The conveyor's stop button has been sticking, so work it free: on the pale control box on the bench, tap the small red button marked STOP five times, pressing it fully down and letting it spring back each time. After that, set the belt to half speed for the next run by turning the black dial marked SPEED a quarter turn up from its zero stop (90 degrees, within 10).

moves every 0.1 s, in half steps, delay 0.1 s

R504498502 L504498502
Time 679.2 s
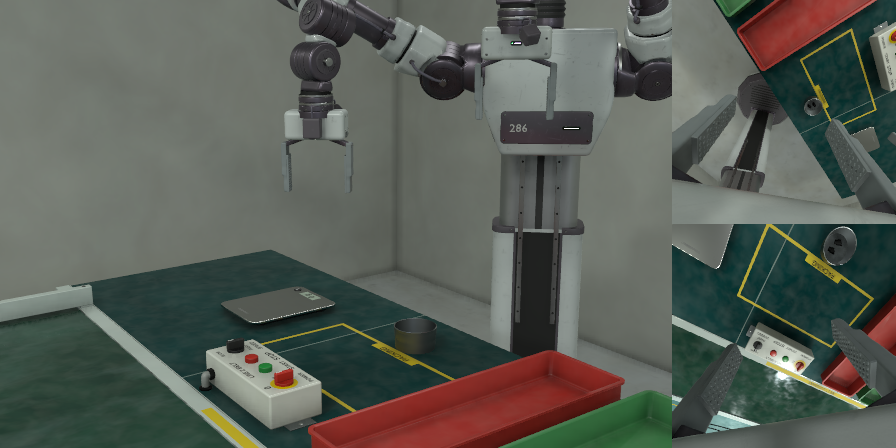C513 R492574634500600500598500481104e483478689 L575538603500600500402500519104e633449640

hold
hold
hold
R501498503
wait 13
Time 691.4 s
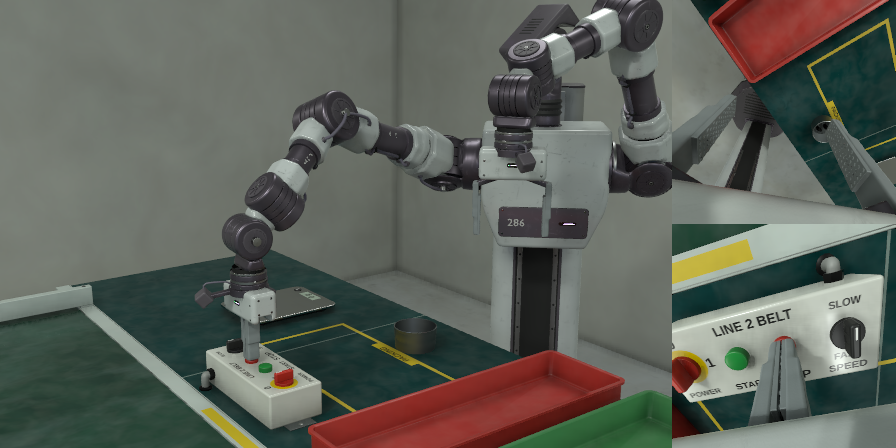C513 R462645594500600500444500583000e496543644 L576588603500600500402500519104e632499640

R501486503
R501484503500500500500
R504494502
R504504502
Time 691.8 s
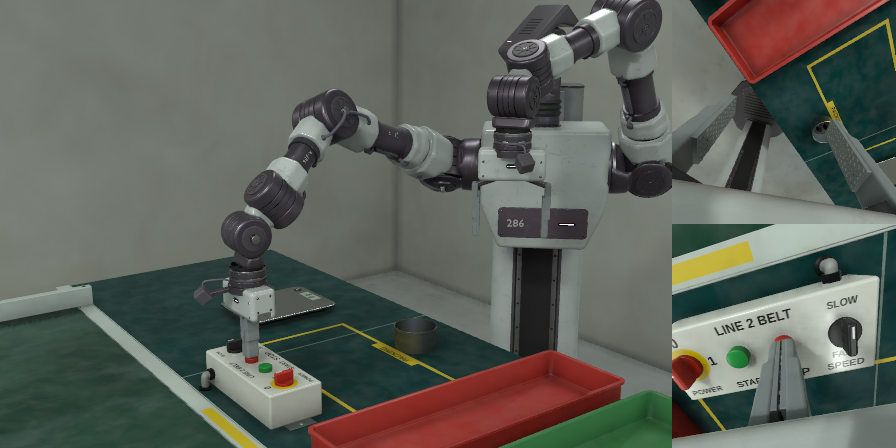C513 R462644594500600500444500583000e496541645 L575589603500600500402500519104e632499641

R504510502
R502510501
R502508501
R501506503
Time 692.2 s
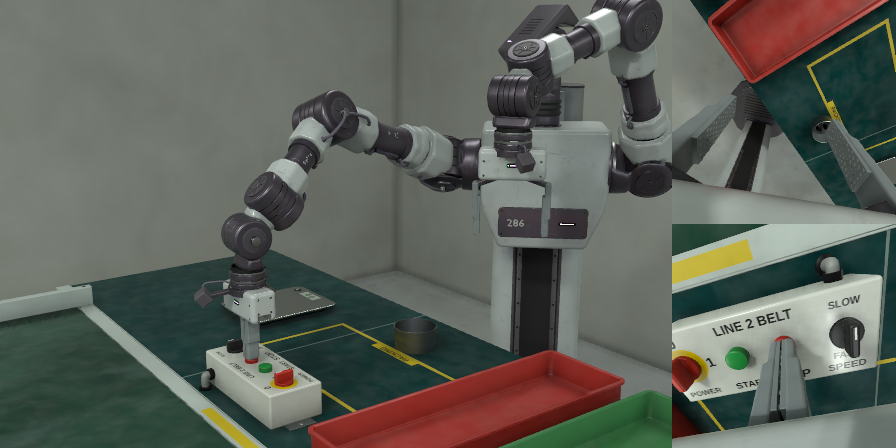C513 R462645594500600500444500583000e496542644 L575589603500600500402500519104e632499641

R501500503
R501492503
R501486503
R503484503
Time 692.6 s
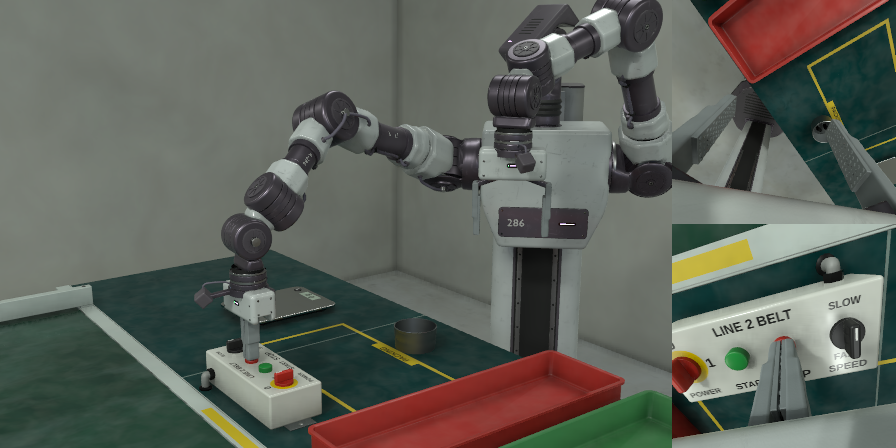C513 R462645594500600500444500583000e496542644 L575589603500600500402500519104e632499640

R504494502
R504504502
R502510501
R502510501
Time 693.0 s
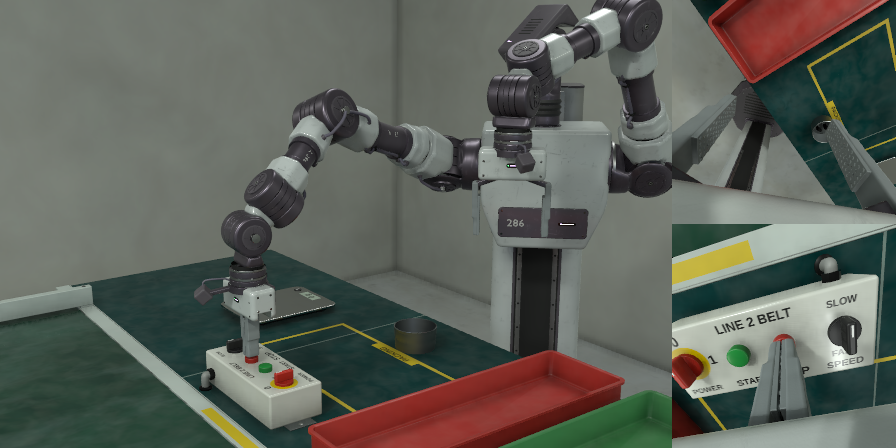C513 R462644594500600500444500583000e496542645 L575588603500600500402500519104e632499641

R502508501
R501506503
R501500503
R501492503
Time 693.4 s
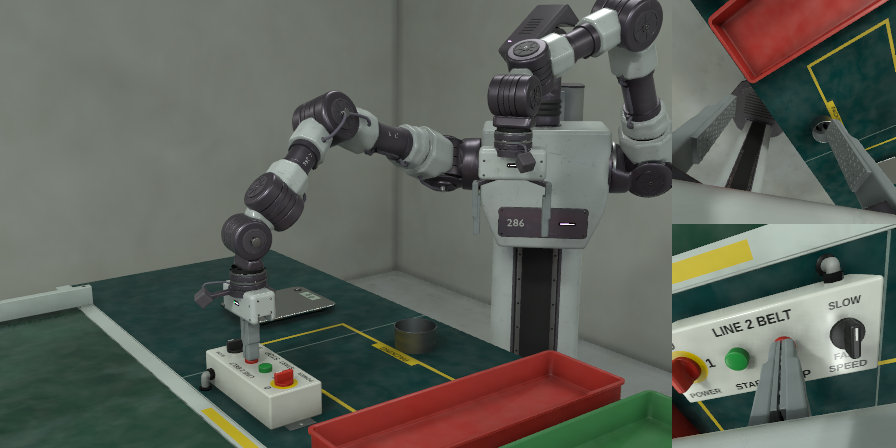C513 R462645594500600500444500583000e496543644 L576588603500600500402500519104e632499641

R503486503
R503484503
R504494502
R502504501
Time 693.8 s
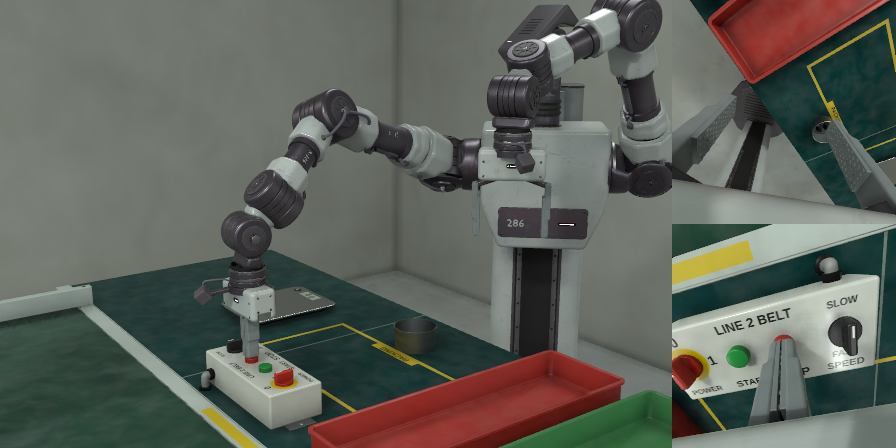C513 R462644594500600500444500583000e496541645 L575589603500600500402500519104e632499641

R502510501
R502510501
R503508503
R503508503
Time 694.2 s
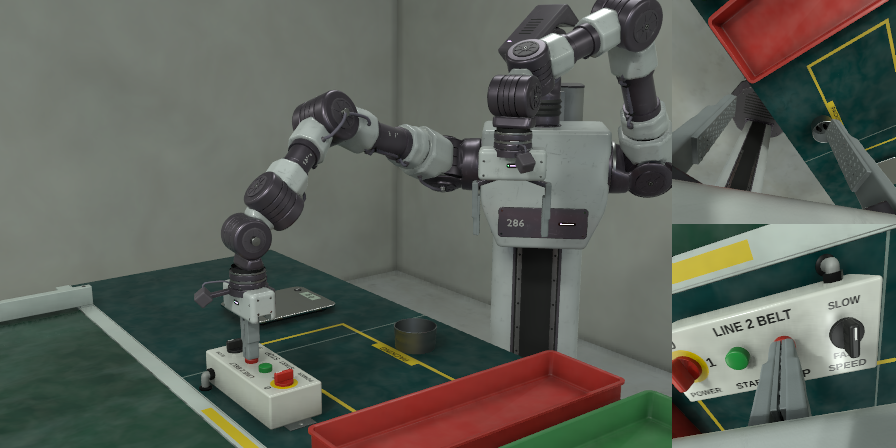C513 R462645594500600500444500583000e496542644 L575589603500600500402500519104e632499641

R503500503
R503492503
R503486503
R503484503
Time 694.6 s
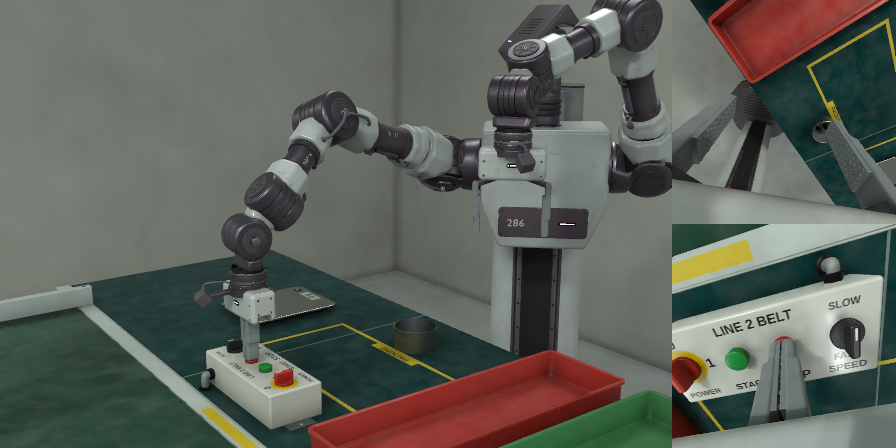C513 R462645594500600500444500583000e496542644 L575589603500600500402500519104e632499640

R504494502
R502504501
R502510501
R502510501
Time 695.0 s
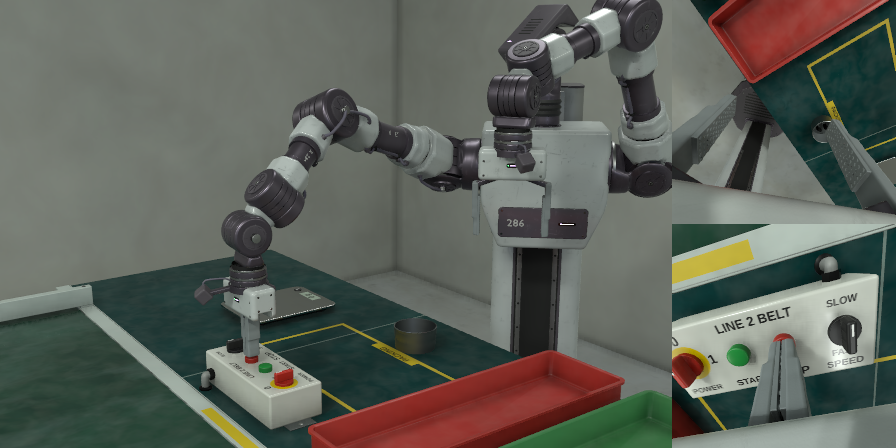C513 R462644594500600500444500583000e497542645 L575588603500600500402500519104e632499641

R502508501
R501508503
R501498503
R501488503
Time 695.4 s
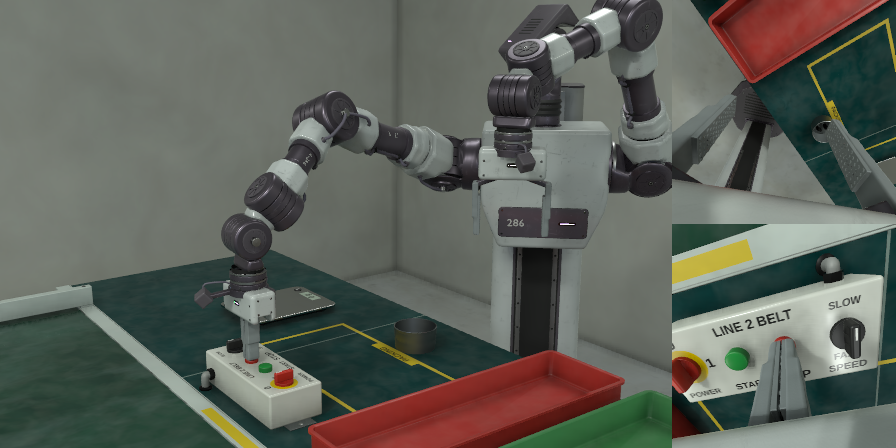C513 R462645594500600500444500583000e496543644 L576588603500600500402500519104e632499641

R503478503
R503472503
R504476502
hold
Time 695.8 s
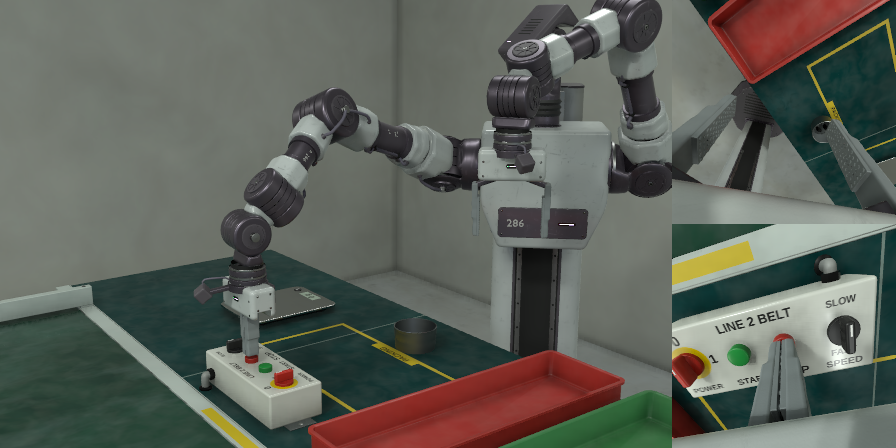C513 R462643594500600500444500583000e497541645 L575589603500600500402500519104e632499641

hold
hold
hold
hold
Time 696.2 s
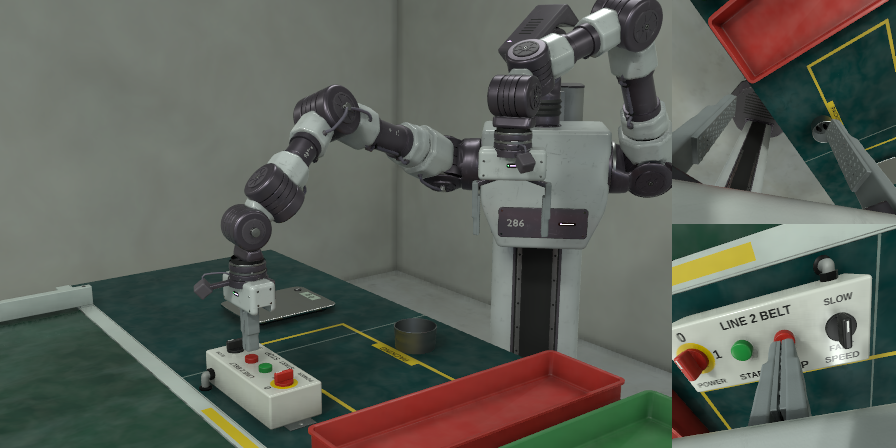C513 R462641594500600500444500583000e497540645 L575589603500600500402500519104e632499641

R505496504
R505494504
hold
hold
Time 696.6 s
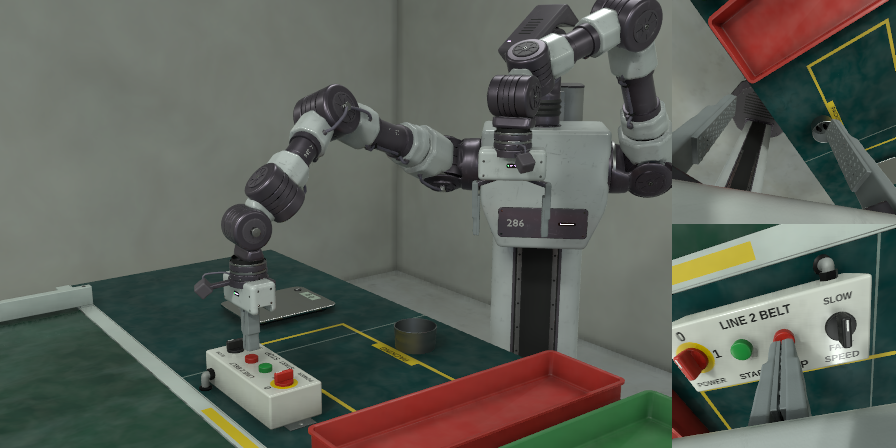C513 R462641594500600500444500583000e497539645 L575589603500600500402500519104e632499641

hold
R497488512500500500524
R487478525
R476476542
R467484553
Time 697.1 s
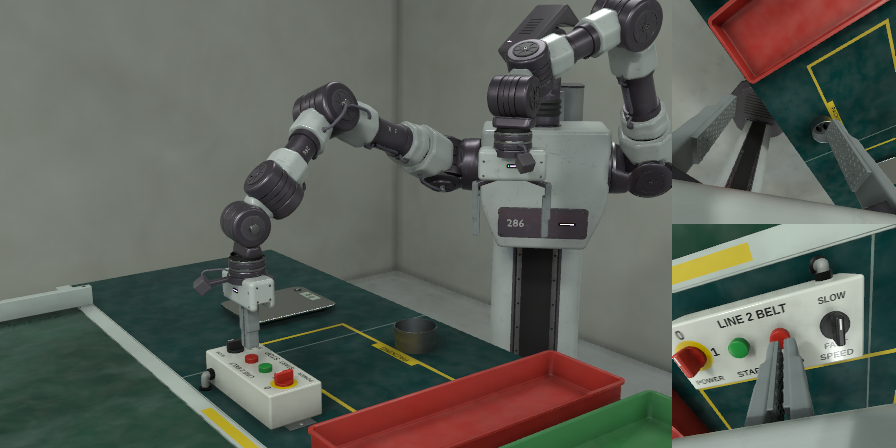C513 R461639596500600500444500583007e496538647 L575589603500600500402500519104e632499641

R466496555
R469504548
R482514532
R494522515
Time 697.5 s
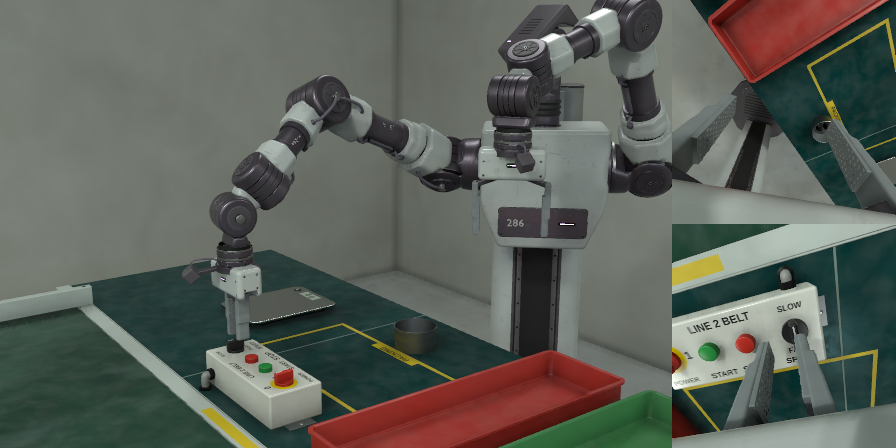C513 R455638605500600500444500583024e493536653 L575588603500600500402500519104e632499641

R500524506
R501522503
R502512501
R504504502
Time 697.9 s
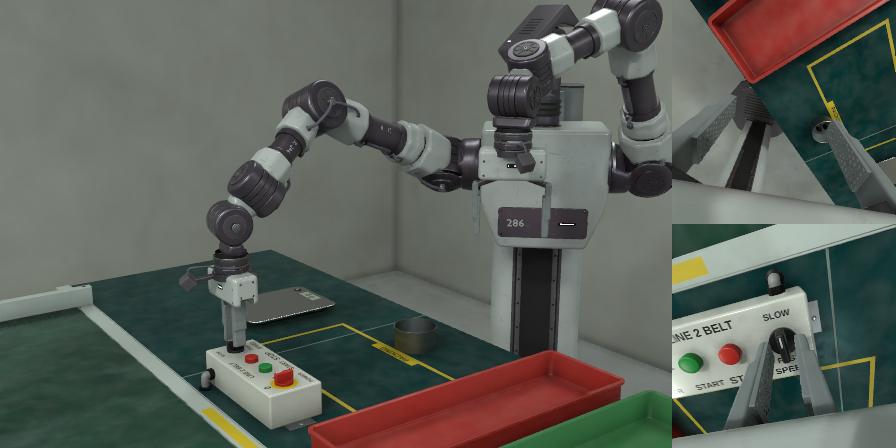C513 R453643607500600500444500583024e491538654 L575589603500600500402500519104e632499640

hold
hold
R502498501500500500476
R502498501
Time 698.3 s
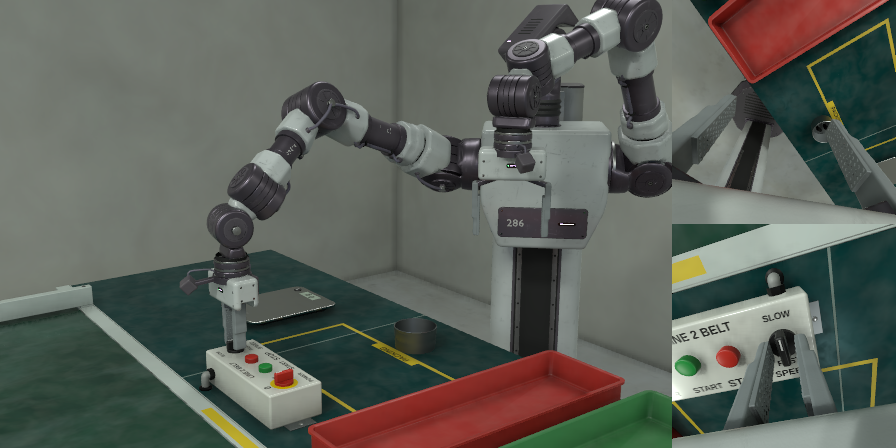C513 R454644607500600500444500583024e491539654 L575589603500600500402500519104e632499641

hold
hold
hold
hold
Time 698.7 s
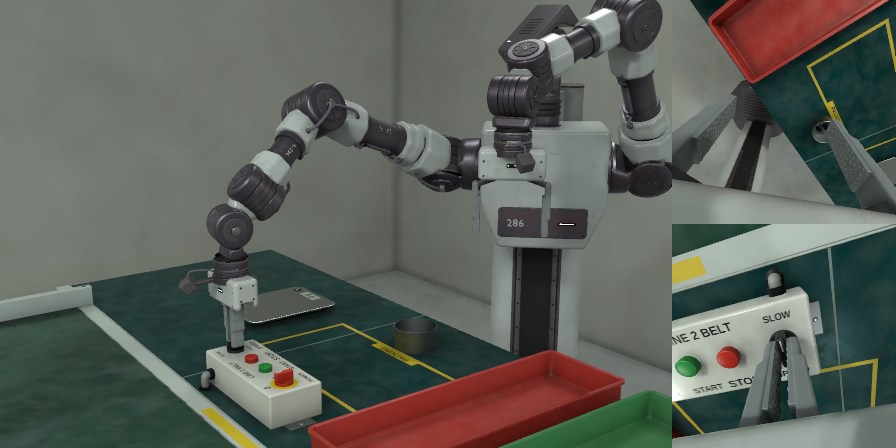C513 R454644607500600500444500583009e491539653 L575589603500600500402500519104e632499641

R503496503500510500500
R503496503500532500500
R503496503500560500500
R503496503500588500500
